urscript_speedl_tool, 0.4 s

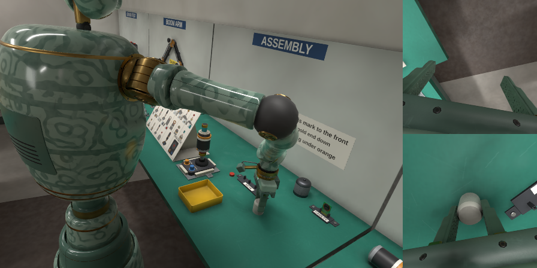R 248 588 686, 0 100 -1, 0 1 100, 37. L -489 443 1256, -1 100 0, -99 -1 10, 110. Base. Camera 623, 3 44 90, 100 -8 0

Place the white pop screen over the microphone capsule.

speedl(in_tool([0.017, 0.021, -0.133, 0.00, 0.00, -0.21]), a=5) # right
rq_move(175) # right
speedl(in_tool([0.000, 0.000, 0.000, 0.00, 0.00, 0.00]), a=5) # left
rq_move(0) # left
set_base([0.000, 0.000, 0.000])
